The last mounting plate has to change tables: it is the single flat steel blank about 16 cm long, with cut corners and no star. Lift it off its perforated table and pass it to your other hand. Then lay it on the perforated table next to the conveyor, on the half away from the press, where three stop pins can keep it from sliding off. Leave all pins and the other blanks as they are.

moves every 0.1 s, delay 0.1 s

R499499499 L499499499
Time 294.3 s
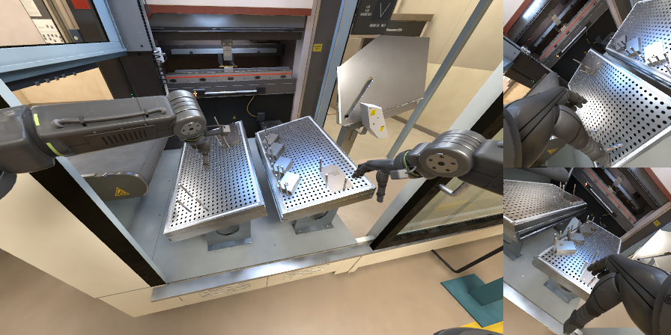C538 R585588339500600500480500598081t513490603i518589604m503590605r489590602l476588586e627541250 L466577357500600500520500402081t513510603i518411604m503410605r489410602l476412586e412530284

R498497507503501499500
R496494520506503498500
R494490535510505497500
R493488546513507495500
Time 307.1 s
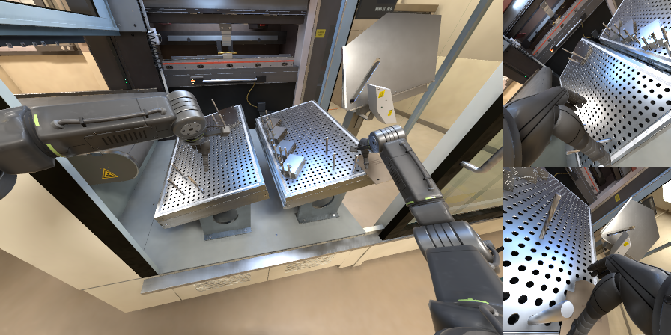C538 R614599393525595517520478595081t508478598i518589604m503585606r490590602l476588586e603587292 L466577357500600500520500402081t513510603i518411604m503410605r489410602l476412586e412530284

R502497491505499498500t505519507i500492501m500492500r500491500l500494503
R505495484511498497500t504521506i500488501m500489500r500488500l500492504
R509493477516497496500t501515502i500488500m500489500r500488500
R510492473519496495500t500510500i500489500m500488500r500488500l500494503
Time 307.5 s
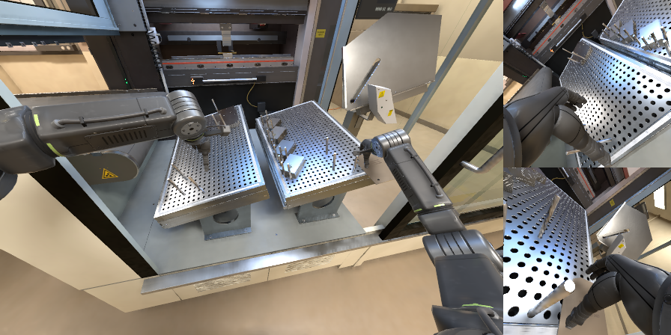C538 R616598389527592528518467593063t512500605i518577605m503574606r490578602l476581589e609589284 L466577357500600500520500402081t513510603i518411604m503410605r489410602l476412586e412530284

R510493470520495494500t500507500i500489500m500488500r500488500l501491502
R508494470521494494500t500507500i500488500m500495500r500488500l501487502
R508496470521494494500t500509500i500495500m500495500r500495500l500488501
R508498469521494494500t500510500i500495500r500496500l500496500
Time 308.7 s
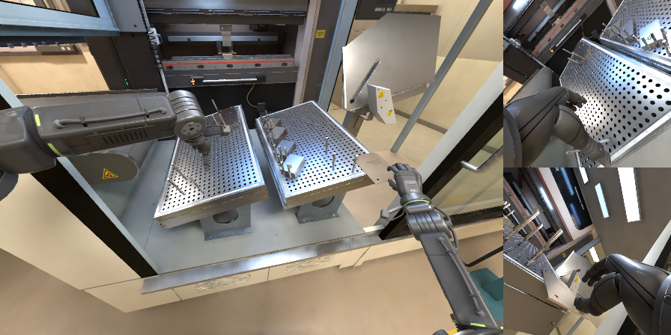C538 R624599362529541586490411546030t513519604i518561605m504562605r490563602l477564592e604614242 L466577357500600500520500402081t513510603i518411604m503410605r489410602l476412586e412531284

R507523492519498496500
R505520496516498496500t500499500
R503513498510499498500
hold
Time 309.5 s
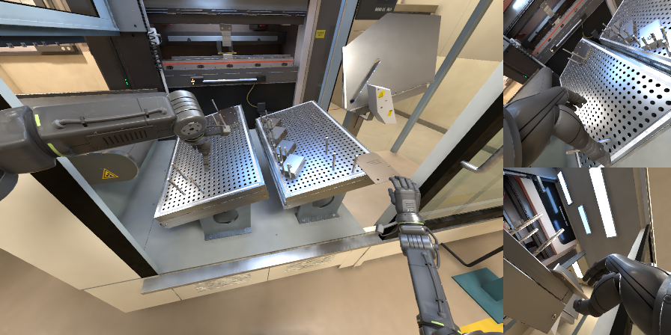C538 R627607361528516595484404521032t512517604i518562605m504562605r490562602l477564592e591624247 L466577357500600500520500402081t513510603i518411604m503410605r489410602l476412586e412531284

R499496529508497498500i500496500m500495500r500495500
R499496531508496498500t500504500i500496500m500495500r500495500l500496500
R499496526507497498500t500504500i500496500m500495500r500495500l500496500
R499497519505498498500t500504500i500496500m500495500r500495500l500496500
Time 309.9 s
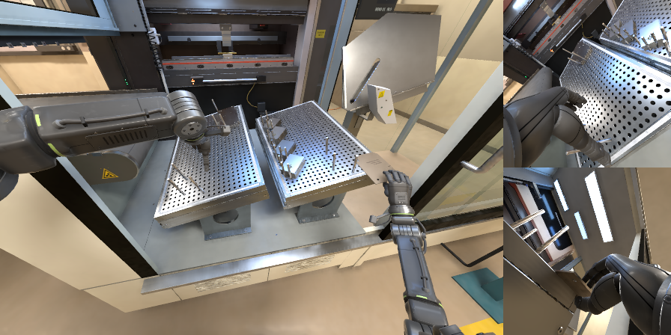C538 R627606372524506597481402511021t513522604i518557605m504555605r490556602l477560592e591622260 L466577357500600500520500402081t513510603i518411604m503410605r489410602l476412586e412530284

R499497510503499499500t500504500i500496500m500495500r500495500l500495500
Rt500504500i500496500m500495500r500495500l500495500
Rt500504500i500496500m500495500r500495500l500494500
R499499499t500504500i500495500m500495500r500495500l500494500
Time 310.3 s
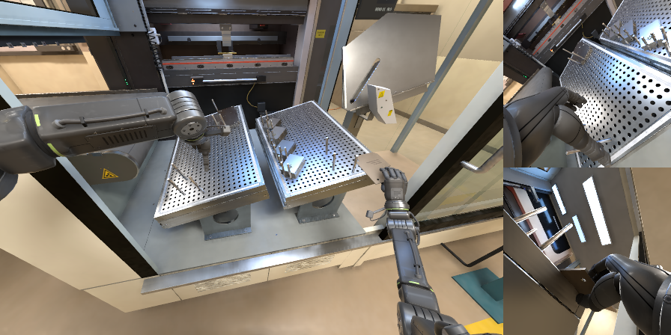C538 R626606375523503597480402508012t513527604i518552605m504550605r490550602l477555592e591621264 L466577357500600500520500402081t513510603i518411604m503410605r489410602l476412586e412530284

Rt500504500i500495500m500495500r500495500l500494500
Rt500504500i500495500m500495500r500495500l500494500
Rt500504500i500495500m500499500r500495500l500494500
Rt500504500i500495500
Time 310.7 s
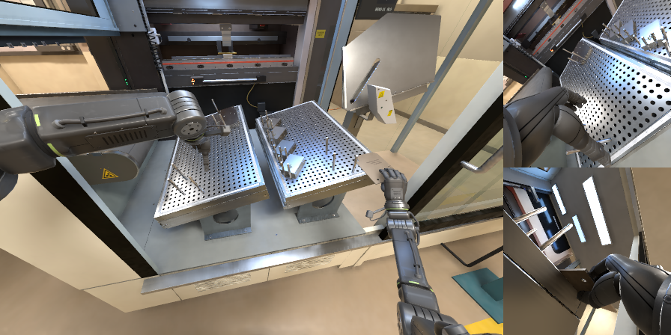C538 R626606375523503597480402508002t513531605i518547605m503545606r490545603l477547592e591621264 L466577357500600500520500402081t513510603i518411604m503410605r489410602l476412586e412530284

Rt501508497i500496498m500496498r500498499l500495499
Rt503524488i499489494m500491495r501495498
Rt505536477i498481489m501487493r501493496
Rt506538473i498480488m501486492r501492496
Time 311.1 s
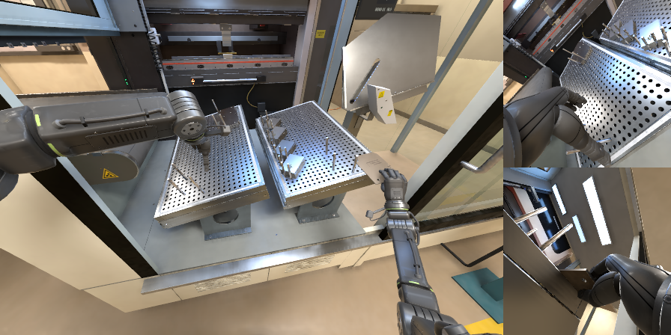C538 R626606375523503597480402508000t513534604i518544604m502544605r489544603l476542591e591621264 L466577357500600500520500402081t513510603i518411604m503410605r489410602l476412586e412531284

Ri498480489l501498499
hold
Rt506537474
R499498499l501499500 L499500498501501499500t500498501i500502501m500503500r500503500l500502501
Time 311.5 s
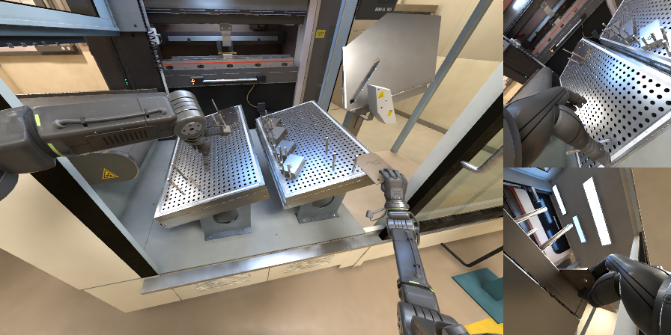C538 R626606375523503597480402508000t513534603i518544604m505544605r489543602l477541591e591621264 L466577357500600500520500402081t513510603i518411604m503410605r489410602l476412586e412531284

R497492497 L499500497504503497500t500492501i500508501m500508500r500508500l500506503
R495483494500499501500 L498500495507507495500t500489501i500512501m500512500r500512500l500508504
R491467489501499503500 L498498493511510492500t500488500i500512500m500512500r500512500
R488453484503498506500 L498498491513512490500t500488500i500511500m500512500r500512500l501506503
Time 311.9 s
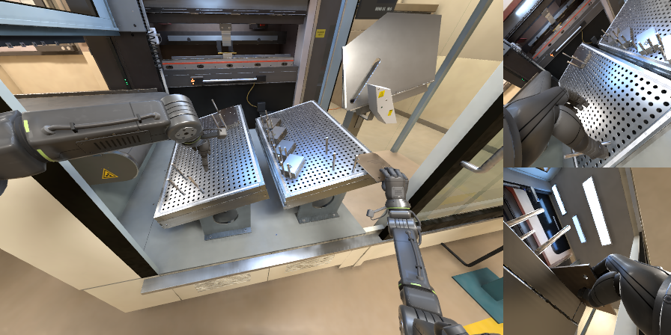C538 R625603374523504597480402508000t514534603i518544605m505543605r489542602l478540591e591621262 L466577356504600505514505401068t513501605i518421606m503420605r489420602l476419589e409531282

R484448482505496511500i498479488m500488494 L499498490514513488500t500488500i500511500m500512500r500512500l501509502
R483451483507494515500t504535476i498477487 L500498492514514488500t500487500i500512500m500512500r500512500l500513502
R482460487509492517500 L501497493514514487500t500493500i500502500m500501500r500505500l500509501
R480471490510490517500 L501496494514513487500t501479496i500509499m500504499r500504500l500507500
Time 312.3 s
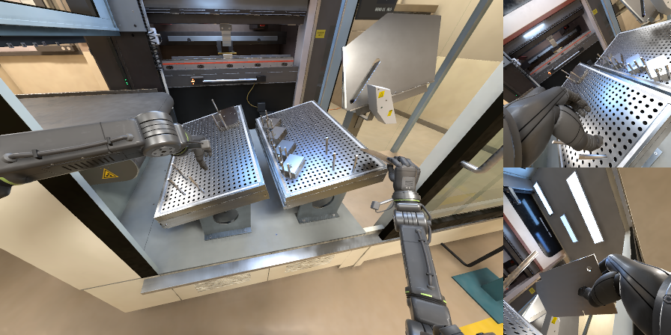C538 R620585368517501599494400502000t514536603i517545605m502542605r489540601l477540591e591622257 L467576354519596520500521402039t513487605i518435606m503434605r490434602l477431592e399537277

R471479492509487515500 L500496494514513487500t500499500i500503500m500503500r500502500l500502500e478518482
R461484493508483511500i499476486 L501496494514513487500t500492499i500507499m500505500l500502500e480520483
R453488494507480508500 L501495494514513486500t499507501i500499500l500501500
R450489494506479506500 L502494494513513486500m500501500r500501500
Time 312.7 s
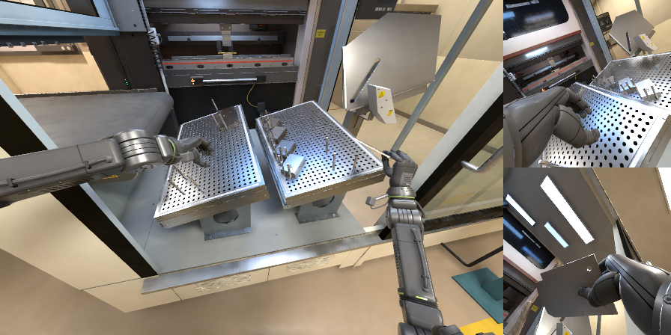C538 R606578366497493600514401493000t514536603i517545605m501542605r489540601l478540591e588625255 L468574353540585533488541409026t513478604i518440605m503438605r490437602l477435592e389546269

R449491494506478504500t503534477m503489493r501497499 L501494495513512486500
R448492494506478503500 L501494495514512486500
R448493493506477502500 L501495494514512485500
R448493492505477501500 L501494494514512485500
